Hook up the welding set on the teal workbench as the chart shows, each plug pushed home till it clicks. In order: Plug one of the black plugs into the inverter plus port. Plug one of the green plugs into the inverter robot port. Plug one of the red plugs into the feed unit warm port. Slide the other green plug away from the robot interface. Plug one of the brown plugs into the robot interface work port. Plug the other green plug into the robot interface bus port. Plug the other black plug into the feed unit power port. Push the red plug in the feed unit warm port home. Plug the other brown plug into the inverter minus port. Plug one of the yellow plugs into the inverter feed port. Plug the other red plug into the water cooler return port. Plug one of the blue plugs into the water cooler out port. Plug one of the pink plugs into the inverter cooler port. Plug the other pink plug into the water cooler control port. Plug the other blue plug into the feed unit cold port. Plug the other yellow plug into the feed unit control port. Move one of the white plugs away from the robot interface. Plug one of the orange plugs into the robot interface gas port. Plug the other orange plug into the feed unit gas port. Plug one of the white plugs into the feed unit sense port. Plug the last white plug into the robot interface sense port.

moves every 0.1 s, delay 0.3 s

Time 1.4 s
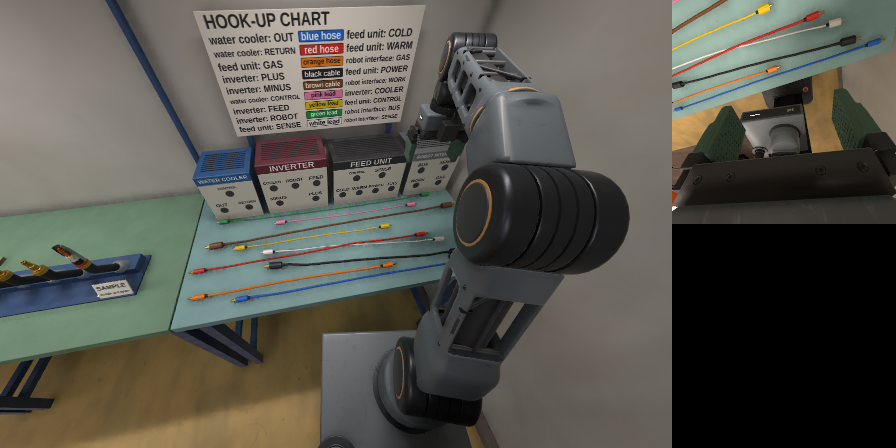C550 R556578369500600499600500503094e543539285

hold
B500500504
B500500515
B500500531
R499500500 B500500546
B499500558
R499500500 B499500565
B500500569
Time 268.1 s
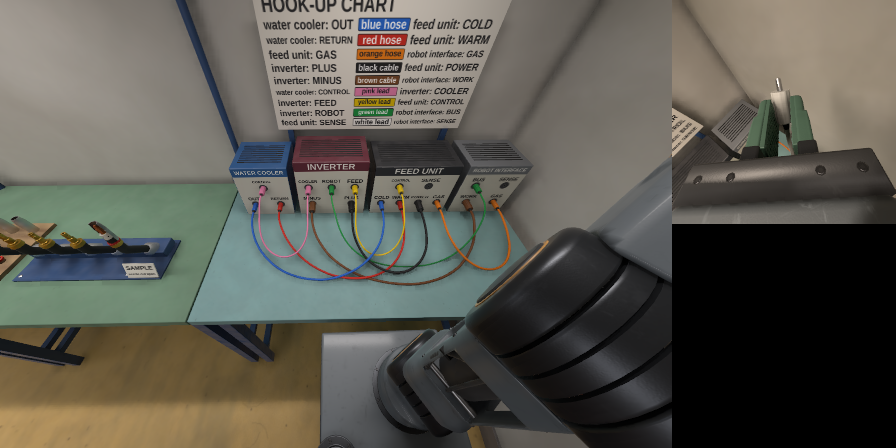C550 R632515337571531563567500425016e536535259

R470543513492488507500
R473547510491487507500
R476550508490487507500
R479549506489487507500
R480550507488487507500
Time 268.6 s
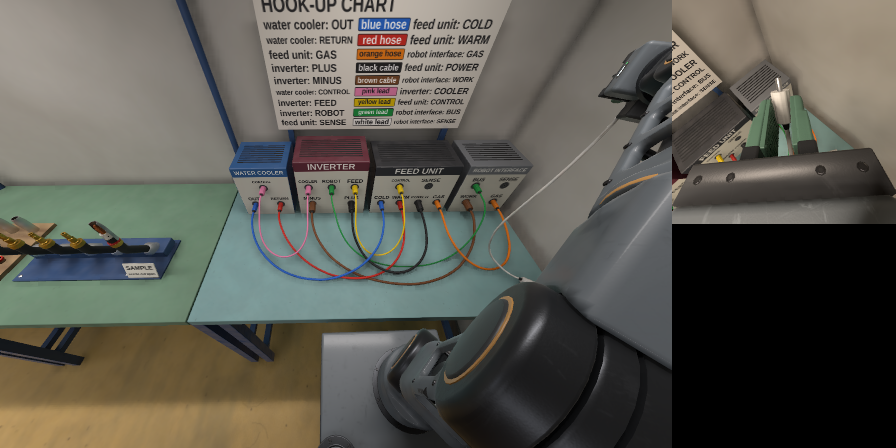C550 R612536345553543573581500441016e529537251

R480550508487488506500
R479549510487488505500
R479549512488487505500
R478547515488487505500
R477547518488488504500
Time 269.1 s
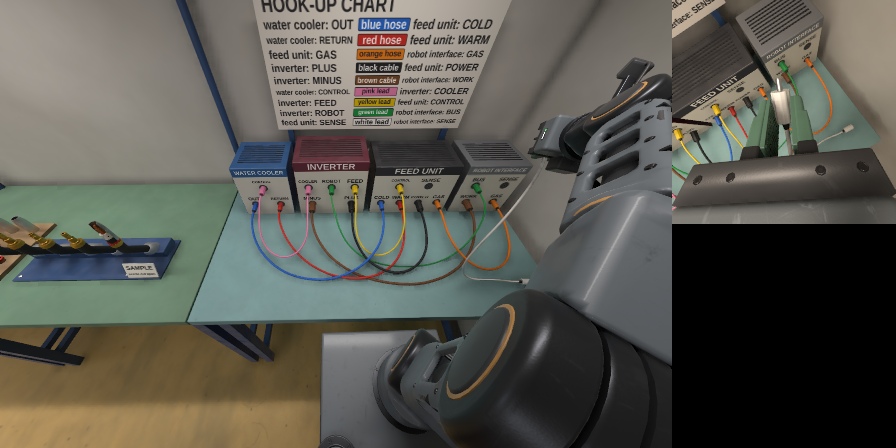C550 R600564349530564571592499462016e529537250

R477544520489488502500
R477543522489488502500
R478541523490489502500
R479542524490490501500
R481542524491491500500
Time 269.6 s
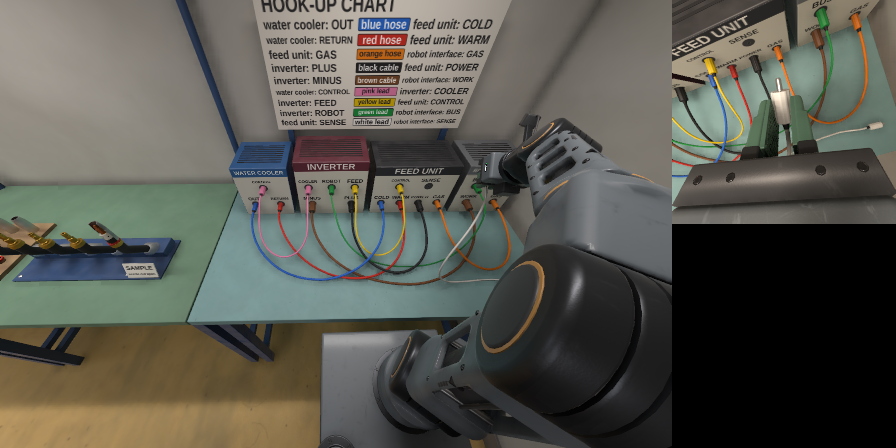C550 R588589358509580559599500485016e537535257

R486543525492493500500
R492544526493496500500
R497542525494498500500
R499531523496500500500
R500520519
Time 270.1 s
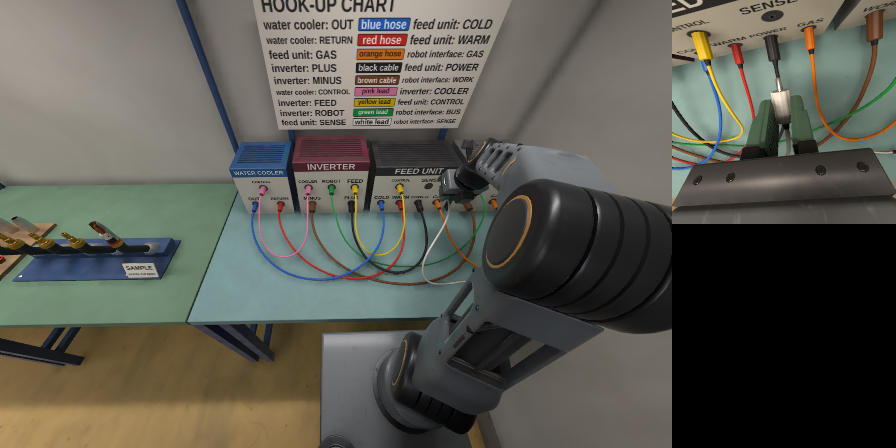C550 R578613372500590544600500501016e545537275

R500509511
hold
hold
hold
hold
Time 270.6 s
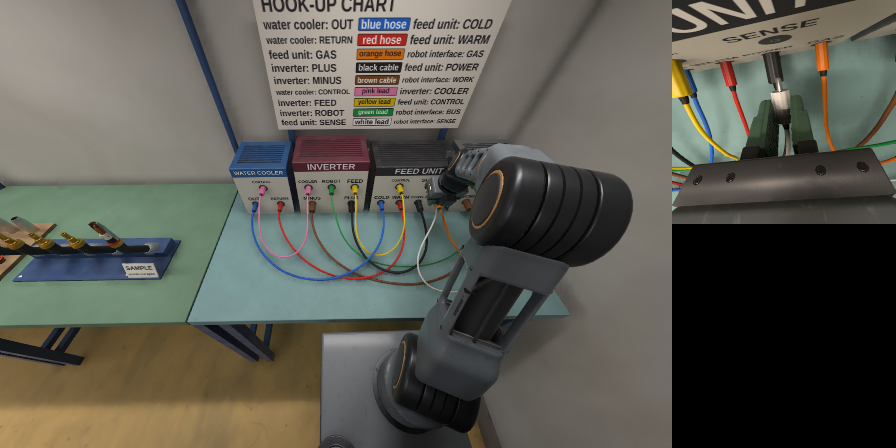C550 R577626381500592539600500502016e550541290

hold
R501498506
R502497512
R502498514
R502499512
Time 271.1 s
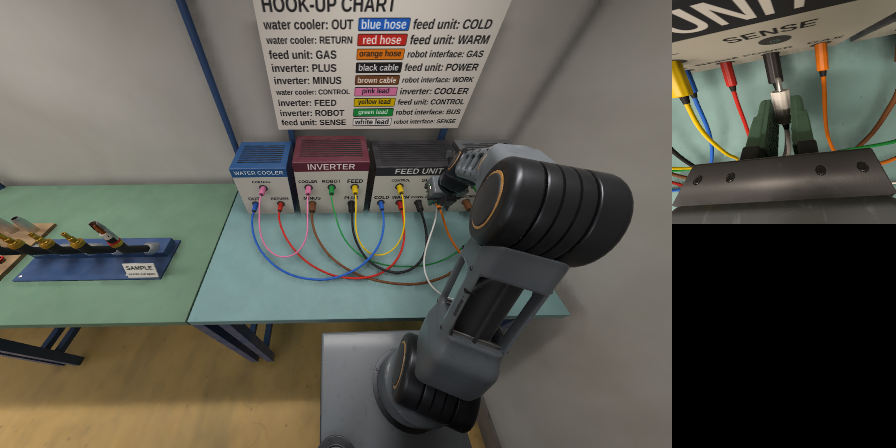C550 R577626381500592540600500502016e550541290

R501499509
R500501508
R500501507
R500501507
R500500508
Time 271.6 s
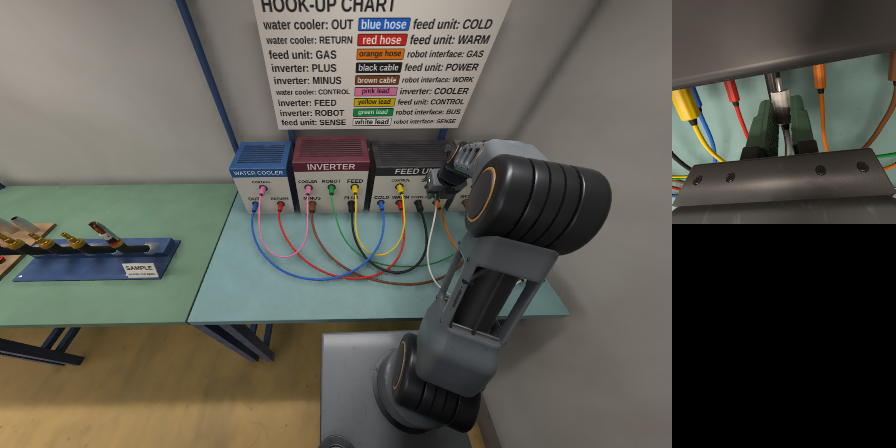C550 R578625388500592539600500502016e552544295

R500500511
R500500513
R501500515
R501500512
hold
